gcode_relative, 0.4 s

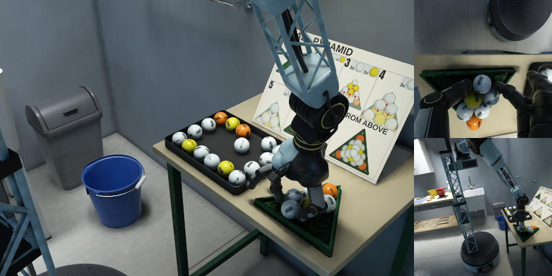R 350 -543 45, 3 13 -99, 26 96 14, 45, tips 0 -36 176, 30 99 174, 0 33 178, -30 99 174. Camera -353 -852 736, 66 51 -56, 59 -80 -3

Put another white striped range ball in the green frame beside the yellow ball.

G91 G1 X5.2 Y7.4 Z35.7 A0.0 B0.0 C1.0 S46.6
M100 (index) 0.0 13.3 -10.0
M100 (ring) 0.0 13.3 -9.9
